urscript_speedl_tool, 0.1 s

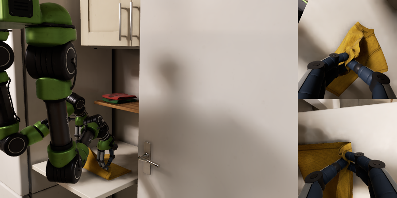R -195 565 1337, 0 100 -1, -67 -1 -75, 0, tips 0 -8 146, 12 4 147, -12 5 147. L -348 492 1501, 0 100 -1, 19 1 98, 0, tips 0 7 145, 12 -6 147, -12 -5 146. Camera 1492, 0 17 99, 100 -2 0

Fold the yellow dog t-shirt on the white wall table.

speedl(in_tool([0.001, -0.057, -0.027, 0.00, 0.00, 0.00]), a=5) # right
rq_move(255) # right
set_thumb([0.000, 0.000, 0.000]) # right
set_index([0.000, 0.000, 0.000]) # right
set_middle([0.000, 0.000, 0.000]) # right
speedl(in_tool([-0.040, 0.069, -0.013, 0.00, 0.00, 0.00]), a=5) # left
rq_move(255) # left
set_thumb([0.000, 0.000, 0.000]) # left
set_index([0.000, 0.000, 0.000]) # left
set_middle([0.000, 0.000, 0.000]) # left
